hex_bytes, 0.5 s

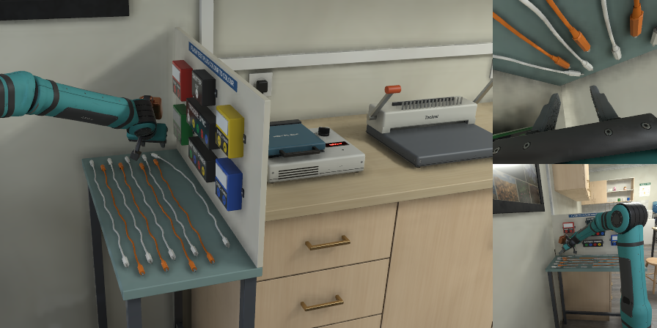R -265 731 1820, 5 64 76, -100 0 6, 51. Base. Camera 797, 1 40 92, 100 -3 0

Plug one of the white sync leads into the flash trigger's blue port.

8167FDA258008008009EF800800800
